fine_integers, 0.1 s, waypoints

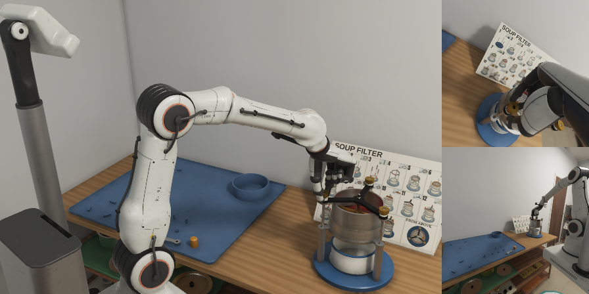R 658 -89 274, -1 -1 -100, 100 0 -1, 17, tips 16 38 177, 27 89 178, 9 63 98, -14 59 88, -31 58 80. Base. Camera -442 -795 1036, 63 65 -42, 71 -71 -4
65828,-8932,27422,-22158,-22250,204,1706,1581,3784,17652,2747,8910,17820,923,6329,9850,-1420,5882,8810,-3089,5777,7967,0,0,0

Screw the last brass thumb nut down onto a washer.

65805,-8932,27440,-22189,-22245,84,1030,394,4367,17644,3866,8292,17805,924,6317,9664,-1435,5855,8735,-2990,5791,7883,5,-77,-2
